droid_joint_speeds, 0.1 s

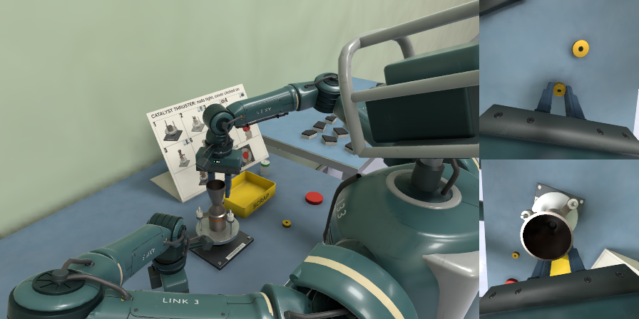R joints 109 18 -105 85 -71 83 -56, 486 -43 140, 0 1 -100, 87 50 0, 28. L joints 110 47 -125 117 -87 66 -54, 397 205 19, 0 0 -100, -87 49 0, 22. Torso joints 357. Base. Camera -29 497 672, 55 -67 -50, -77 -64 0

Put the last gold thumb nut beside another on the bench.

[-0.05, -0.01, -0.02, -0.02, -0.04, -0.04, -0.01, 0.74, -0.05, -0.03, 0.00, -0.04, -0.03, -0.03, 0.01, 0.89, 0.000, 0.000, 0.000, 0.00]
